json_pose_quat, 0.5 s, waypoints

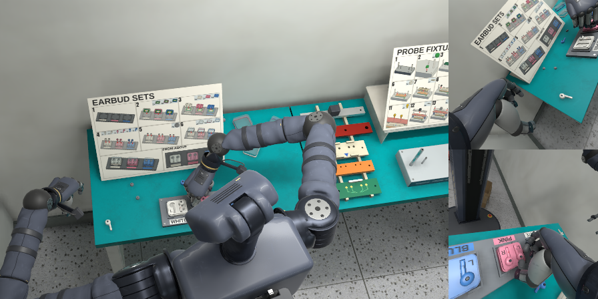R 394 -71 32, -2 -2 -100, -52 86 -1, 10, tips 17 28 107, 18 62 108, 7 43 70, -9 40 63, -21 40 57. L 482 310 128, 0 -1 -100, -74 67 -1, 40, tips 15 -9 124, 15 -85 125, 6 -43 74, -10 -40 66, -21 -39 60. Base. Camera -299 273 1659, 44 -26 -86, -39 -92 7
{"right": {"position": [0.394, -0.071, 0.032], "rotation": [0.012, 0.268, -0.963, 0.007], "gripper": 0.010, "thumb": [0.017, 0.028, 0.107], "index": [0.018, 0.062, 0.108], "middle": [0.007, 0.043, 0.070], "ring": [-0.009, 0.040, 0.063], "little": [-0.021, 0.040, 0.057]}, "left": {"position": [0.482, 0.310, 0.128], "rotation": [0.000, 0.404, -0.915, 0.004], "gripper": 0.040, "thumb": [0.015, -0.009, 0.124], "index": [0.015, -0.085, 0.125], "middle": [0.006, -0.043, 0.074], "ring": [-0.010, -0.040, 0.066], "little": [-0.021, -0.039, 0.060]}, "base": [0.000, 0.000, 0.000]}

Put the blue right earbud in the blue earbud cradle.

{"right": {"position": [0.478, -0.042, 0.027], "rotation": [0.002, 0.288, -0.958, 0.002], "gripper": 0.016, "thumb": [0.017, 0.025, 0.107], "index": [0.017, 0.068, 0.108], "middle": [0.007, 0.043, 0.074], "ring": [-0.009, 0.040, 0.066], "little": [-0.021, 0.040, 0.059]}, "left": {"index": [0.015, -0.084, 0.125], "middle": [0.006, -0.043, 0.073], "little": [-0.021, -0.039, 0.059]}}
